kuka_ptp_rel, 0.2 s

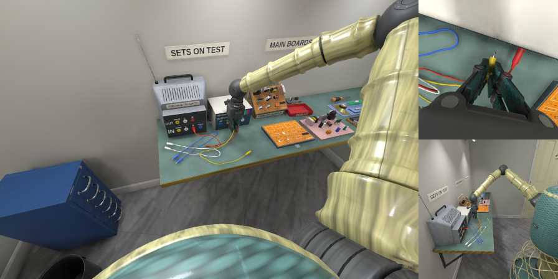R joints 136 44 21 107 -63 -53 39, 704 -377 56, -1 -1 -100, -8 -100 1, 10. Torso joints 543. Camera 127 -28 614, 67 -24 -70, -34 -94 0

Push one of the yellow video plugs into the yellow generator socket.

PTP_REL {A1 -0.59, A2 0.22, A3 1.04, A4 -0.33, A5 -0.39, A6 -0.62, A7 0.38}
GRIP(0.0)
